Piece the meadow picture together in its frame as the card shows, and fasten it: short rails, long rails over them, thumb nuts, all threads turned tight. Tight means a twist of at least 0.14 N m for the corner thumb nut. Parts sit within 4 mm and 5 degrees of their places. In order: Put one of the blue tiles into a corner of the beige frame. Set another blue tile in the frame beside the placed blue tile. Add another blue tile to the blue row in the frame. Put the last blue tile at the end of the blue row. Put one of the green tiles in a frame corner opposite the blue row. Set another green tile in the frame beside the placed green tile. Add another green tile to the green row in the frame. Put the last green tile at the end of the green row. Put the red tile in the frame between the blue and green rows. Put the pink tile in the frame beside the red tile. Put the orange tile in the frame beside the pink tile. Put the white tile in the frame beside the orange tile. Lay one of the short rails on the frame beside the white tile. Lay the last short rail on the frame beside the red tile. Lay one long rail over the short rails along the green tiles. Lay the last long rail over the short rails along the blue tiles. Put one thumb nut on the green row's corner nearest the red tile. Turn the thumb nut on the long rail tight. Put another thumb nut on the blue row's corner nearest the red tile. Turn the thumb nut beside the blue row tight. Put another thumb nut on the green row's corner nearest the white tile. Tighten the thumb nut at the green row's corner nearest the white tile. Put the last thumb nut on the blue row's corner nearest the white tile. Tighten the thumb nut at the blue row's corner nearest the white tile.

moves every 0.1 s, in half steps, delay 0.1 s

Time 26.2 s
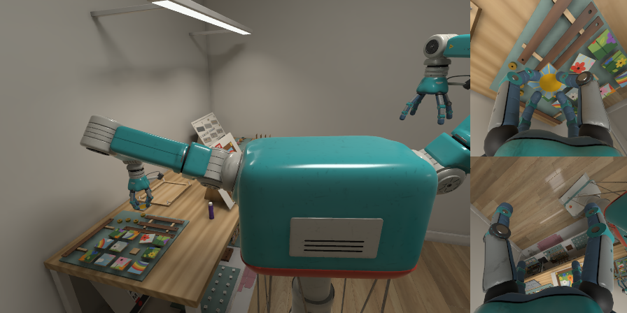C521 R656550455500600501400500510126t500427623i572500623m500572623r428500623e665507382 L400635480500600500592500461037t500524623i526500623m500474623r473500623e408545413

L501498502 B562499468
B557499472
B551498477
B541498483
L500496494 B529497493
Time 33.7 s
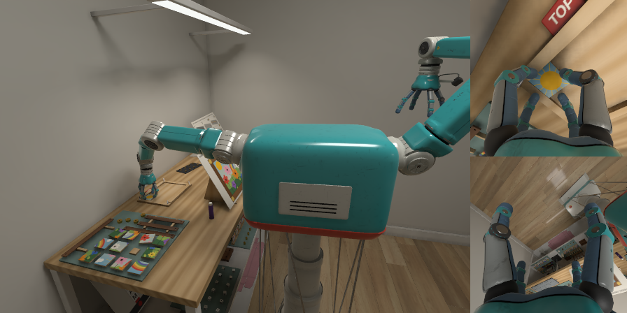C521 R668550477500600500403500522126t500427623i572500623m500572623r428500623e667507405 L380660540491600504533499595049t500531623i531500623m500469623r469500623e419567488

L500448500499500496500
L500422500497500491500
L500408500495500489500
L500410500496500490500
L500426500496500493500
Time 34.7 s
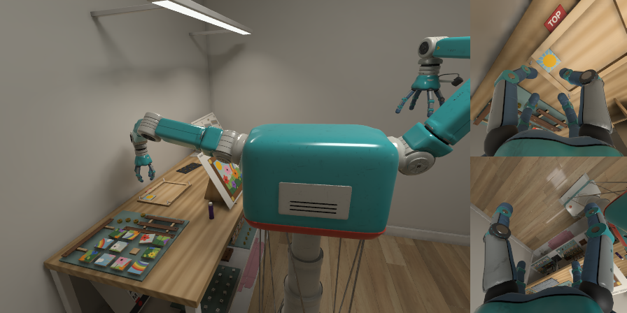C521 R668550477500600500403500522126t500427623i572500623m500572623r428500623e667507405 L380635540500600500532500595049t500531623i531500623m500469623r469500623e418557484

hold
B498500504
B492500516
B484500535
R498496491 L496494490501500499500 B476500550
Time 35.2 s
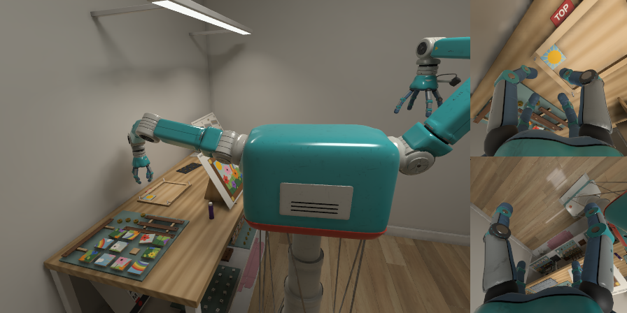C521 R666550479500600500402500519126t500427623i572500623m500572623r428500623e668507406 L377636533499600499530501595049t500531623i531500623m500469623r469500623e418557480

L497496490 B472501560
R499498498 L499498496 B470502568
R498498507 B470502573
B474502569
B480503559
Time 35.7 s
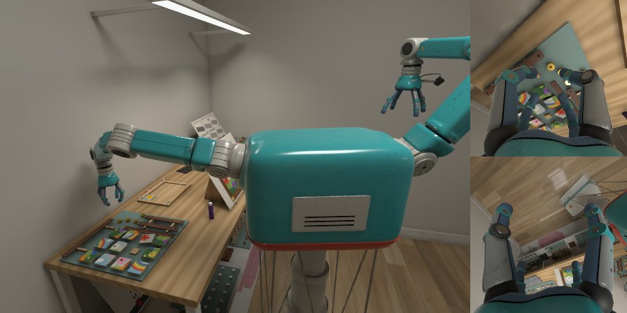C521 R654549483500600500400500501126t500427623i572500623m500572623r428500623e669507411 L360635482500600500512500599049t500531623i531500623m500469623r469500623e410557439

R501500502 B488504544
R498500505 L499502507
R502500504
R506498499 L503496505
hold
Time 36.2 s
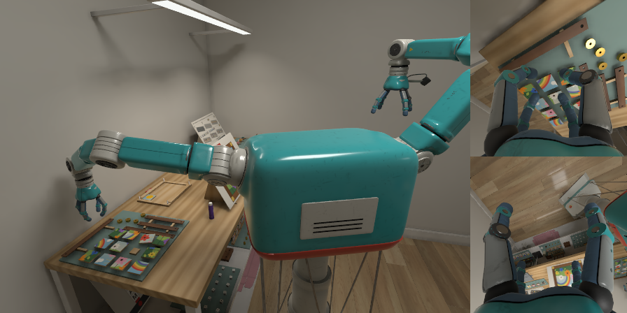C521 R648550488500600500400500492126t500427623i572500623m500572623r428500623e669507418 L355635460500600500503500600049t500531623i531500623m500469623r469500623e408557418

R499496494
hold
hold
hold
hold
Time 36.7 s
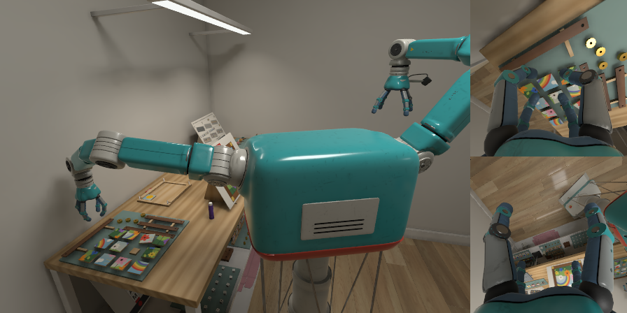C521 R648550487500600500400500492126t500427623i572500623m500572623r428500623e669507418 L355635460500600500502500600049t500531623i531500623m500469623r469500623e408557417

hold
L515498480500502500500 B500500500
L530498457500504500500
L545496427500510500500
L557496411500518500500
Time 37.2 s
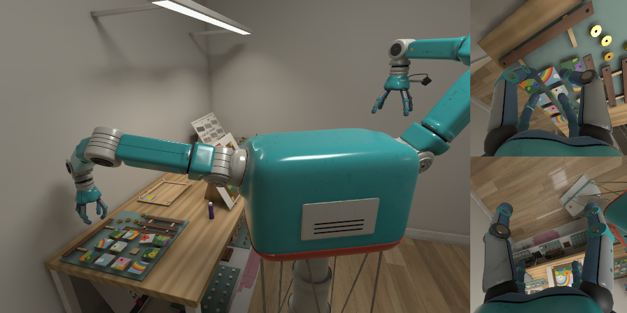C521 R648550487500600500400500492126t500427623i572500623m500572623r428500623e669507418 L359635453500600500505500600049t500531623i531500623m500469623r469500623e409553412

L566504402500524500500
L567516404500524500500
L558540417501522497500
L542562435501520497500
L522566463499514498500
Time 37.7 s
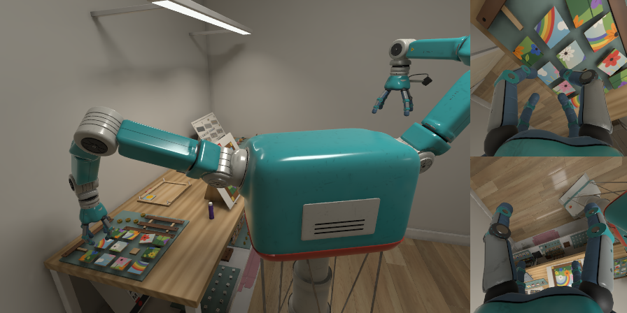C521 R648550487500600500400500492126t500427623i572500623m500572623r428500623e669507418 L375642429500600500525500597049t500531623i531500623m500469623r469500623e416538396

L509556487500508500500
L502530499500504500500
hold
hold
hold
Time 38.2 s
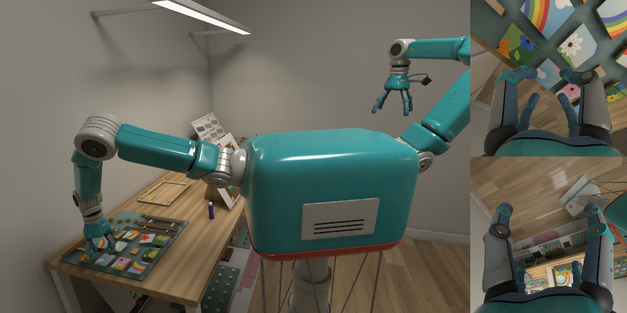C521 R648550487500600500400500492126t500427623i572500623m500572623r428500623e669507418 L377652426500600500530500595049t500531623i531500623m500469623r469500623e414542398

L500498500
hold
hold
L499516498
L498534496
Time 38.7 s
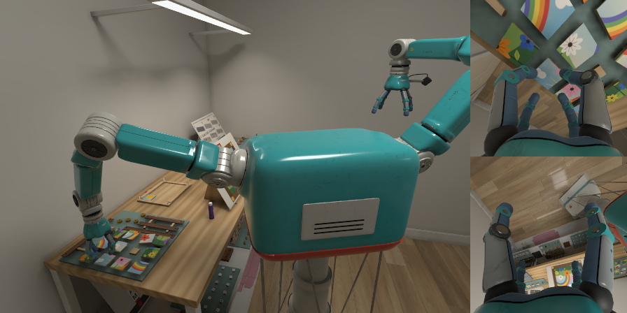C521 R648550487500600500400500492126t500427623i572500623m500572623r428500623e669507418 L377652426500600500530500595049t500531623i531500623m500469623r469500623e414542398

L499536498
L500528500
L500516500
hold
hold
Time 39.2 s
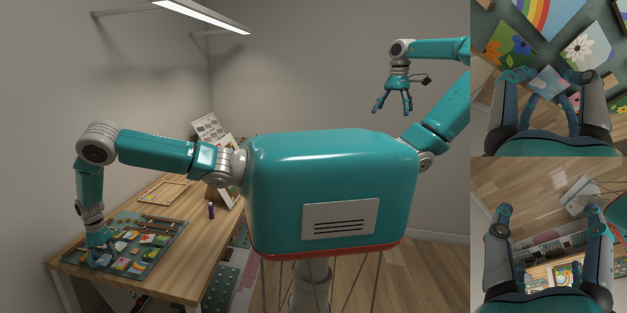C521 R648550487500600500400500492126t500427623i572500623m500572623r428500623e669507418 L377660426500600500530500595049t500531623i531500623m500469623r469500623e411547402

hold
Lt500494499i496500500m500505500r505500500
hold
Lt500497500i495500500
Lt500498499i497500499m500504499r503500499
Lt500495498i492500497m500508497r507500497
hold
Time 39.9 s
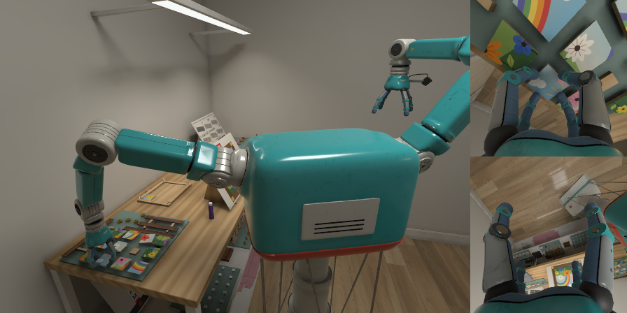C521 R648550487500600500400500492126t500427623i572500623m500572623r428500623e669507418 L377659426500600500530500595044t500528623i529500623m500471623r472500623e412546402

Lt500494499i492500498m500508498r508500498
Lt500496499i493500498m500508498r508500498
Li492500498
L502502499t500497499
hold
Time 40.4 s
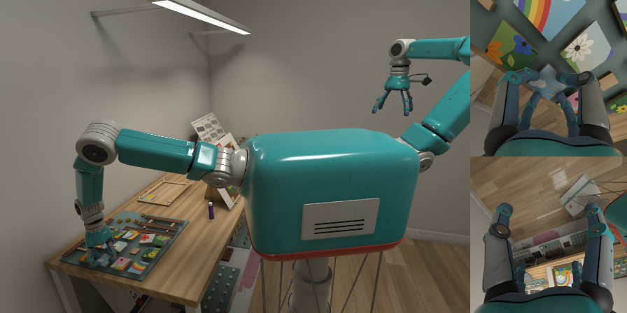C521 R648550487500600500400500492126t500427623i572500623m500572623r428500623e669507418 L376659426500600500530500595037t500524622i526500622m500473622r473500622e412546402

L502492499
L502472499
L497444504
L495418507
L487412519e520468468
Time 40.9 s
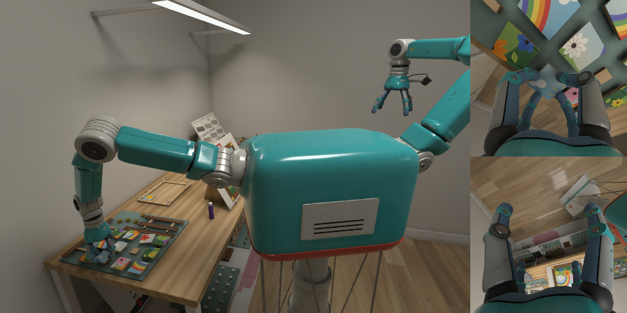C521 R648550487500600500400500492126t500427623i572500623m500572623r428500623e669507418 L376653426500600500530500595037t500524622i526500622m500473623r473500622e413543399

L474416539
L465438552
L462466554
L472488542m500508497
L488498521
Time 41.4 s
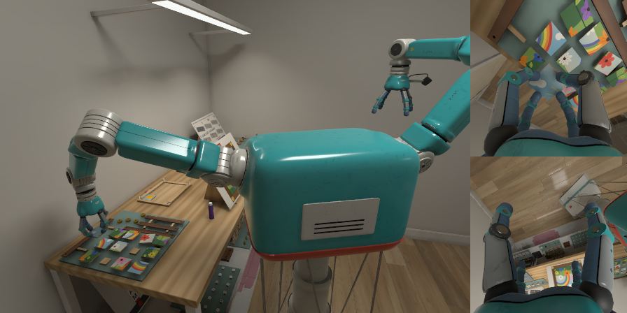C521 R648550487500600500400500492126t500427623i572500623m500572623r428500623e669507418 L370635436500600500530500595037t500524622i526500622m500473623r474500622e415540397

hold
hold
hold
B503500495
B513500483
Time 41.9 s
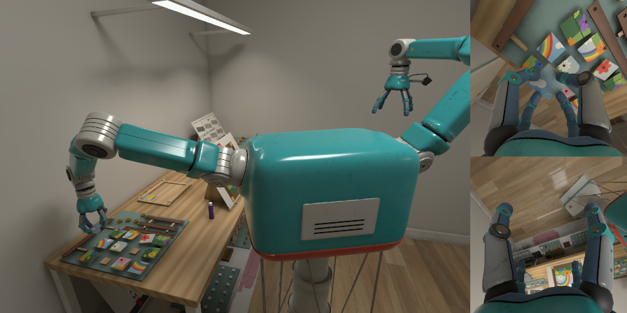C521 R648550487500600500400500492126t500427623i572500623m500572623r428500623e669507418 L368635439500600500530500595037t500524622i526500622m500473623r473500622e414542399

B526499464
R501502511 L502498513 B536499446
R503502510 B542499435
L499498503 B544499428
B542497432
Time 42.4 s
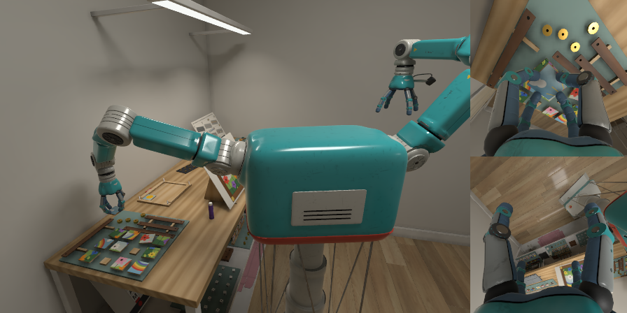C521 R656550491500600500400500503126t500427623i572500623m500572623r428500623e670507420 L373635476500600500541500591037t500524622i526500622m500473623r473500622e413542431

B535495448
B523495466
L499498493 B511494490
R495494488 L492496483
hold
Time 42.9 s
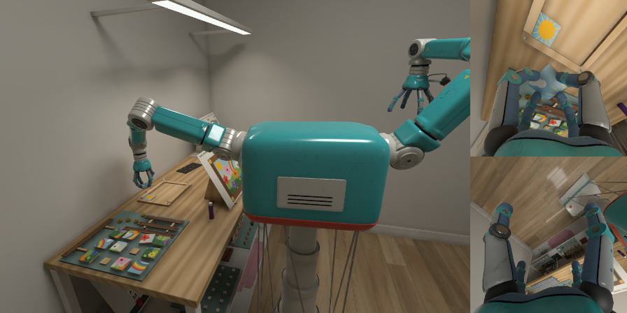C521 R666550489500600500402500520126t500427623i572500623m500572623r428500623e667507415 L385636522500600499556501583037t500524622i526500622m500473623r473500622e417542470

hold
hold
hold
hold
hold
